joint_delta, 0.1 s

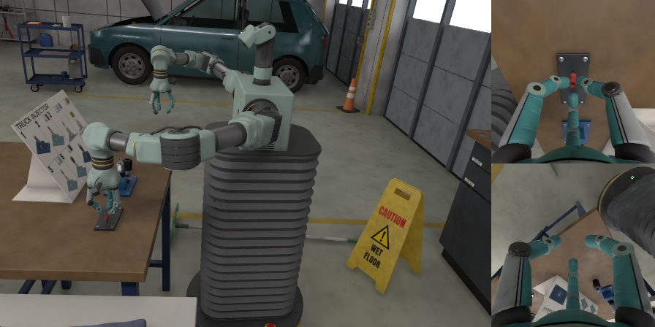R joints 105 70 -93 116 -122 122 75, 404 -373 152, 0 0 -100, -34 94 0, 43, tips 0 -30 146, 26 15 146, -26 15 146. L joints 96 50 -103 94 -116 97 40, 522 309 48, 0 0 -100, 90 44 0, 19, tips 0 13 147, 11 -8 146, -22 -13 147. Torso joints 343. Base. Camera 288 1360 711, -15 -89 -42, -99 13 8

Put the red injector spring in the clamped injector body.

R500500500500500500500501t500499500i500500500m500500500 L528490504509506530504486t500495498i496506497m500500500
